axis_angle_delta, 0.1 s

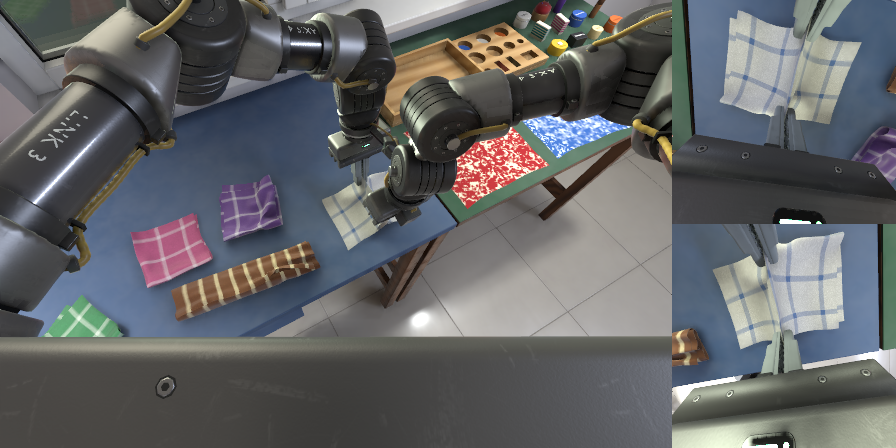R 441 -98 834, 20 11 -97, 46 -89 -1, 3. L 533 -53 834, -13 -7 -99, -45 89 -1, 3. Base. Head 0 62. Camera 115 0 1409, 47 0 -88, 0 -100 0

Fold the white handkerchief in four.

right position: 0.2 -0.1 1.8; rotation: 0.00 0.02 1.00 0.9; gripper: 0.6
left position: 0.1 0.1 1.7; rotation: 0.00 0.01 1.00 1.1; gripper: 0.4
base: 0.0 0.0 0.0
head: -0.2 0.0
